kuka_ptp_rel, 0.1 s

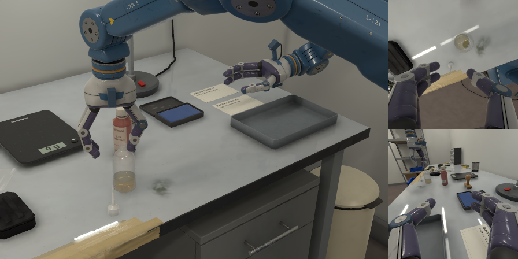R joints 103 -9 67 104 -73 -56, 658 80 847, 21 97 -14, 98 -21 0, 68, tips 0 -43 146, 12 42 146, -12 42 146. L joints 147 50 80 -46 -62 54, 517 539 881, 0 0 -100, -46 -89 0, 50, tips 0 34 145, 12 -33 147, -12 -33 146. Torso joints 632. Camera -288 1016 1404, 68 -57 -46, -63 -77 2

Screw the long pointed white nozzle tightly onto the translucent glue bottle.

R: GRIP(68.1)
L: PTP_REL {A1 0.76, A2 2.67, A3 0.96, A4 -3.11, A5 0.37, A6 11.14}
L: GRIP(50.5)
